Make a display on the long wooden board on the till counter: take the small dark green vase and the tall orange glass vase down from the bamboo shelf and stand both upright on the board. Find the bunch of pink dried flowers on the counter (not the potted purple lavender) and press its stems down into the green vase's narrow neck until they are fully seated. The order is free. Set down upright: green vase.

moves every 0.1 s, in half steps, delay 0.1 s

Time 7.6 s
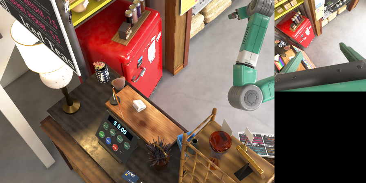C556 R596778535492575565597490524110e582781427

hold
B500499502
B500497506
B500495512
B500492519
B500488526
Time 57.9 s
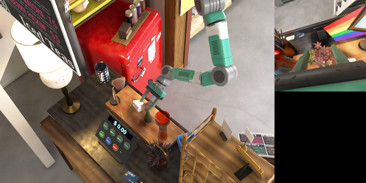C556 R480920503439559446434500575065e580842497

R502518500
R500518500
R500518500
R500518500
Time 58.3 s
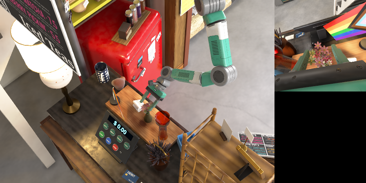C556 R480922503439558446434500575065e580843498

R502518500
R502500500500500500500
hold
hold
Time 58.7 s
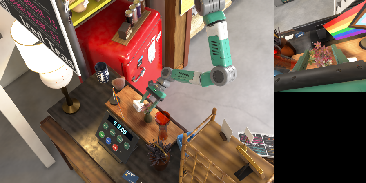C556 R480923503439558446434500575065e580843498

hold
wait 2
R500502502502500500500
R500504500502500500527
R500504500
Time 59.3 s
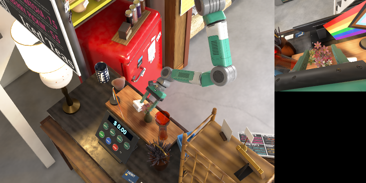C556 R480923503439559447434500575068e580843498

hold
hold
R502500500
R505496505
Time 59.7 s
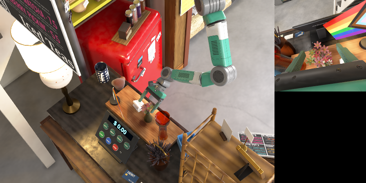C556 R480923503439559447434500575092e580843498

R511490510
R520482515
R525478520e545510521
R520480515e579538563
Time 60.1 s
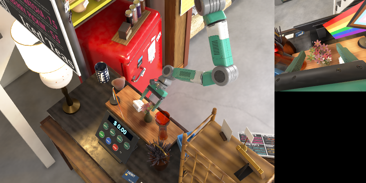C556 R483921506439559447434500575092e581842498

R509488509e567540565
hold
hold
hold
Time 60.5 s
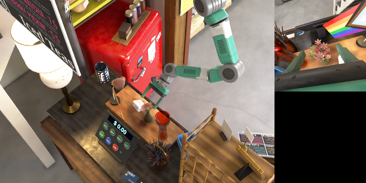C556 R484919507439559447434500575092e592848507

R502492502
R501482504
R503464507
R504448511
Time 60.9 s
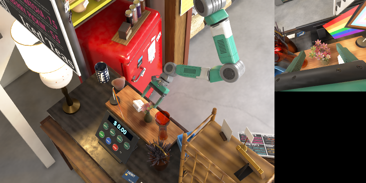C556 R484917508439559447434500575092e592847507

R506428515
R505416517
R505420517
R506432513
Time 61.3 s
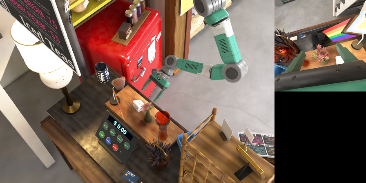C556 R486901511439559447434500575092e595842504

R502452511
R501468504
hold
R500494502
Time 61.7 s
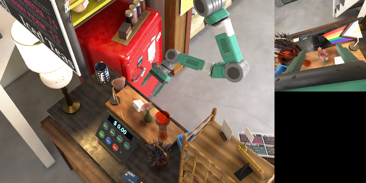C556 R486894512439559447434500575092e596841502

hold
hold
hold
hold
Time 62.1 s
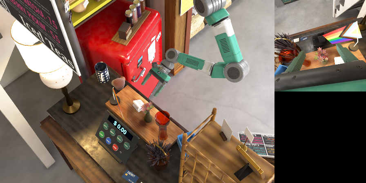C556 R486894513439559447434500575092e596841502

hold
hold
hold
hold
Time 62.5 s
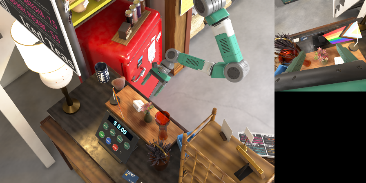C556 R486894513439559447434500575092e596841502

hold
hold
hold
hold
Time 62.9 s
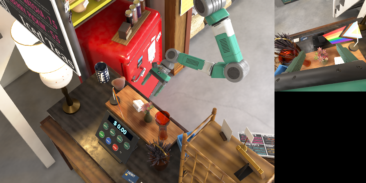C556 R486894513439559447434500575092e596841502

done
